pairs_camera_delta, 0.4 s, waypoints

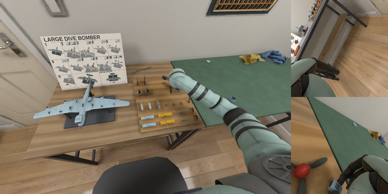R 220 -46 665, 2 58 82, 77 -53 36, 5, tips 15 25 90, 16 49 92, 5 36 58. L -572 334 273, 2 75 66, 100 -4 1, 81, tips 13 10 103, 18 -89 104, 3 -90 105. Base. Camera 1338, 3 -60 -80

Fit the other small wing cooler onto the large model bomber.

R: position x=+1 y=-8 z=-12 rotation rx=+0.0 ry=+0.1 rz=+0.0 grip=-5 thumb thumb_x=+1 thumb_y=+5 thumb_z=-2 index index_x=+0 index_y=-4 index_z=-2 middle middle_x=+0 middle_y=+0 middle_z=-3 | L: position x=+0 y=+0 z=+0 | base forward=+0 left=+0 turn_left=+0.0
